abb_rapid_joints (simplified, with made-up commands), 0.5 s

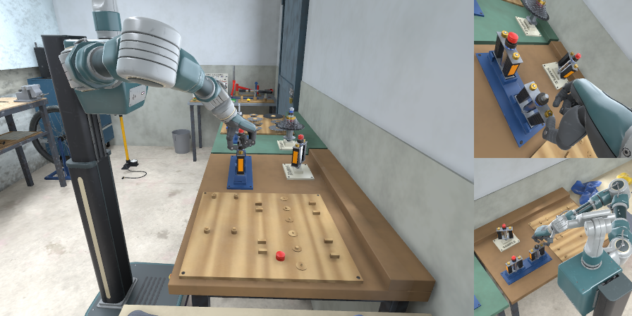R joints 101 44 -117 127 48 -50 68, 457 -27 120, 0 0 -100, 83 55 0, 10, tips 18 29 106, 18 64 108, 7 43 74, -10 40 66, -22 39 60. Torso joints 736. Base. Camera 498 -869 440, -6 92 -38, 100 7 1
MoveAbsJ [101.1,43.8,-117.0,127.0,48.1,-50.0,67.7], v10, fine, tool0;
g_MoveTo 9.6;
Set_thumb [17.9,29.3,106.3];
Set_index [17.8,64.5,107.8];
Set_middle [6.7,43.3,73.9];
Set_ring [-10.0,40.0,65.9];
Set_little [-21.6,38.8,59.6];
Set_torso [735.6];
Set_base [0.0,0.0,0.0];

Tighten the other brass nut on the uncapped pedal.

MoveAbsJ [99.9,43.8,-116.8,127.1,46.4,-50.8,69.4], v10, fine, tool0;
Set_thumb [17.9,29.1,106.3];
Set_index [17.8,64.5,107.7];
Set_middle [6.7,43.2,73.6];
Set_ring [-10.0,39.9,65.8];
Set_little [-21.2,39.1,58.9];
